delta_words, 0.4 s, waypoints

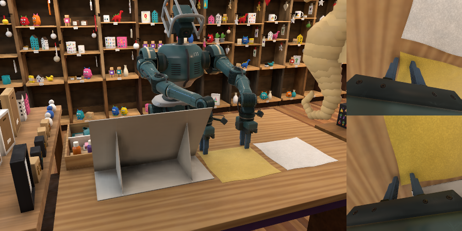R 129 543 1094, 0 100 -1, 29 -1 -96, 30. L 322 544 1151, 0 100 -1, 30 -1 -95, 30. Base. Camera 560, 0 33 94, 100 1 0

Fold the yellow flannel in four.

R down 4 L left 1 down 5
